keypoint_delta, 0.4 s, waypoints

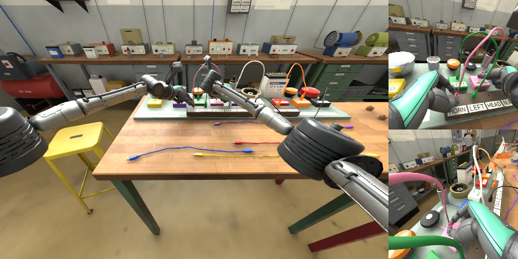R 120 291 617, -18 72 67, 96 -1 26, 1, tips 15 35 125, 17 56 126, 7 45 63, -10 43 57, -22 42 52. L -10 292 545, 68 72 10, 14 1 -99, 0, tips 13 -36 125, 16 -57 126, 7 -45 64, -10 -43 57, -22 -41 52. Base. Head 0 27. Camera 1221, 0 64 77, 100 0 0

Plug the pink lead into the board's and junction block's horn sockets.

R500506501504500502496500499t503524491i504476489m500500501r500500500l500500500 L501506502499500499499500499t503476490i503523490m500500500r499499499l500499499 B500500500
